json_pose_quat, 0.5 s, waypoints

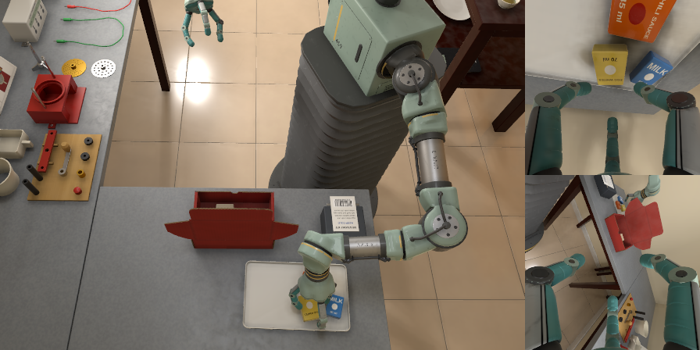R 434 -278 274, 11 87 -47, 87 14 48, 89, tips 0 -53 147, 45 26 147, -45 26 147. L 444 570 76, 8 41 -91, -94 -27 -21, 69, tips 0 43 146, 37 -21 146, -37 -21 146. Base. Camera 697 699 1236, -21 -42 -88, -92 39 4
{"right": {"position": [0.434, -0.278, 0.274], "rotation": [0.217, -0.460, -0.724, -0.466], "gripper": 0.089, "thumb": [0.000, -0.053, 0.147], "index": [0.045, 0.026, 0.147], "middle": [-0.045, 0.026, 0.147]}, "left": {"position": [0.444, 0.570, 0.076], "rotation": [0.193, -0.793, 0.571, 0.087], "gripper": 0.069, "thumb": [0.000, 0.043, 0.146], "index": [0.037, -0.021, 0.146], "middle": [-0.037, -0.021, 0.146]}, "base": [0.000, 0.000, 0.000]}

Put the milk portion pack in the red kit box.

{"right": {"position": [0.434, -0.279, 0.274], "thumb": [0.000, -0.052, 0.147], "index": [0.045, 0.027, 0.147], "middle": [-0.045, 0.027, 0.147]}, "left": {"position": [0.445, 0.569, 0.037], "rotation": [0.194, -0.793, 0.571, 0.086]}}
